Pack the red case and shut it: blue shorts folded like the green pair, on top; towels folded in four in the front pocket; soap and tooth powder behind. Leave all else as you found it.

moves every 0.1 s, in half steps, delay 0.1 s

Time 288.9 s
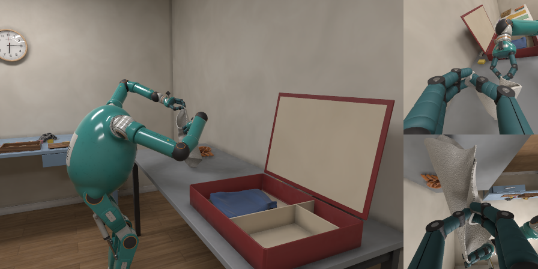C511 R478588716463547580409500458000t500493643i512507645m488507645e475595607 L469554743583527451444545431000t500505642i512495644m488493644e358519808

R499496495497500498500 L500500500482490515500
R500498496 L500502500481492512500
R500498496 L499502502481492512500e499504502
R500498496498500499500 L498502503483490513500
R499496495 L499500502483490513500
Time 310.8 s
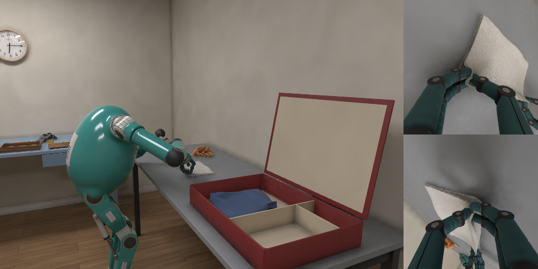C511 R482648701530583547417547469000t500491643i512509645m488509645e469600598 L460649759557582490558452435000t500508643i512491645m488491645e366645770

R499498497t500488503i500510502m500509502 L497498501500502504500t500512503i500490502m500490502
R496494491498500503500t500490501i500509501m500509501 L492494502t500509501i500490501m500491501
R493490484 L485490505501504503500t500503500i500496500m500496500
R491488483500500504500i500504500m500504500 L483488506502506501500t500503500i500496500m500496500
R489490482t500497500i500503500m500503500 L484488507502506501500t500503500i500497500m500497500
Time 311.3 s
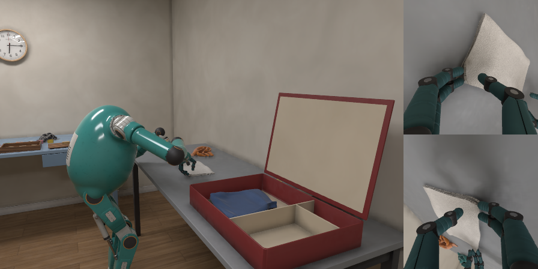C511 R481646698527585546416544468028t500477645i512522647m488522647e469597596 L457648760555583489557453433027t500522646i512479647m488479647e366644772

R491490483498500503500t500498500 L484488507502506504500t500503500m500497500
R491488483498500503500t500496500i500504500m500504500 L484484507502508504500t500503500i500497500m500497500
R494478483498508508500i500504500m500504500 L487476506504512505500t500504500i500496500m500496500
R494468483497516514500t500497500i500504500m500504500 L491466508507516508500
R494464483495520518500t500496500i500505500m500505500 L493460508507518511500t500505500i500495500m500495500e534466549
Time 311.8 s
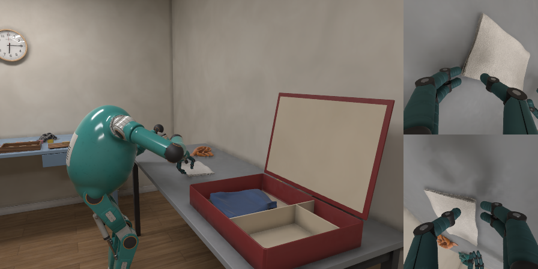C511 R478641693523587543411537472037t500472645i512527647m488527647e469592593 L453642762550586487553459426037t500527646i512474647m488474647e369641777

R497464482495520518500t500496500 L493460508506518510500t500503500i500497500e529456563
R496464484496520516500t500495500i500505500m500505500 L492462509506518510500t500506500i500494500m500494500e526452563
R496462484496520516500 L493460508506520510500t500503500i500497500m500497500e526448559
R495466488496524516500t500494500i500506500m500506500 L501454510506522510500t500506500i500494500m500494500e533440556
R499468495494528515500t500496500i500504500m500504500 L509448512507522508500t500503500i500497500m500497500e539432552
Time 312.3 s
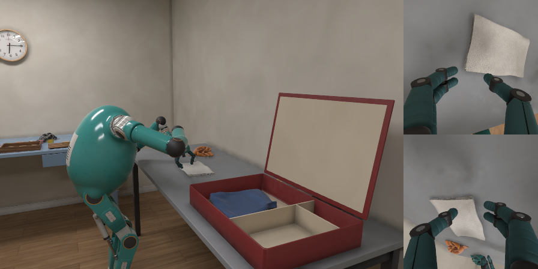C511 R477631688517592535403522490050t500466645i512533647m488533647e471585593 L451631764539591485541468415049t500534646i512468647m488468647e377627793

R499470497494528515500t500493500i500507500m500507500 L511446513507522508500t500507500i500493500m500493500e539428548
R499468497494528515500t500496500i500504500m500504500 L511446513506522510500t500503500i500497500m500497500e539426545
R500468496492530514500t500493500i500507500m500507500 L511444513506522510500t500508500i500492500m500492500e535424539
R500472496492528514500 L511448513507522508500e530428533
R499482497495516509500 L507466508504514505500e517454519
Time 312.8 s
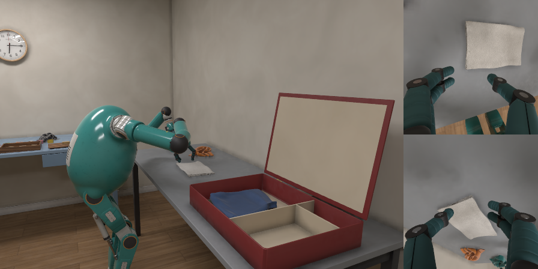C511 R476623687513596525402509516067t500457645i512541647m488541647e474582599 L454616768528595484525477406067t500543646i512459647m488459647e387607804

R498494499 L501490503
R500498500500500500500
hold
B500500499
R500502500 B500500491
B501500477
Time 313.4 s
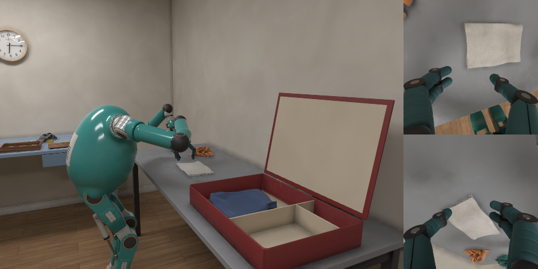C511 R476622687512596524402507518069t500456645i512543647m488543647e474582599 L455615768526595484523478405070t500544646i512457647m488457647e389606805

B501500460
B501499446
B501499437
B501499432
B501499432
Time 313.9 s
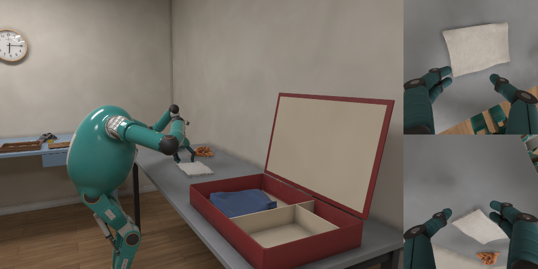C511 R476623666516596522407507535069t500456645i512543647m488543647e456582578 L469615750523595479505478403070t500544646i512457647m488457647e414606797

B501499436
B501499445
B501500458
B501500474
B500500489
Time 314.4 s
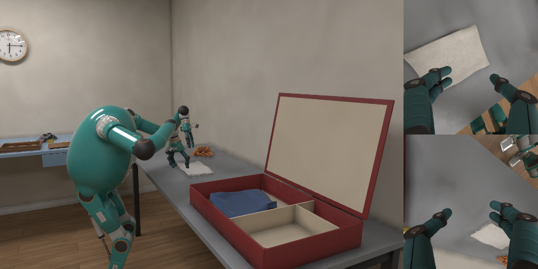C511 R471623643520596518416507554069t500456645i512543647m488543647e435582563 L481615727518595475486478404070t500544646i512457647m488457647e434606786

hold
hold
hold
hold
hold
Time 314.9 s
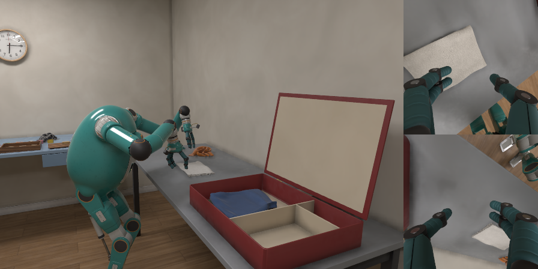C511 R471623643520596518416507554069t500456645i512543647m488543647e435582562 L482615726518595475485478404070t500544646i512457647m488457647e434606785

L503500499501500498500
L505500499500502496500
L514502496501506491500
L521502496503508486500
L526502494505512480500
L534500492506516473500e497492510
